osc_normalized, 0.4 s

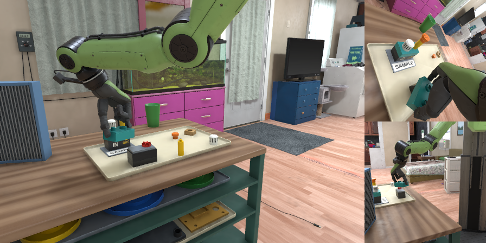R 437 -488 111, -19 26 -95, -43 -89 -16, 47, tips 15 6 124, 14 91 126, 6 45 63, -10 43 56. Base. Camera 236 124 302, 4 -97 -26, -100 -4 -1

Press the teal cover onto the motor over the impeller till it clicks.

[-0.153, -0.112, 0.007, -0.085, 0.103, -0.428, 0.33, 0.000, 0.000, 0.000, 0.000, 0.000, 0.000, 0.000, 0.000, 0.000, 0.000, 0.000, 0.000, 0.000, 0.000, 0.000]
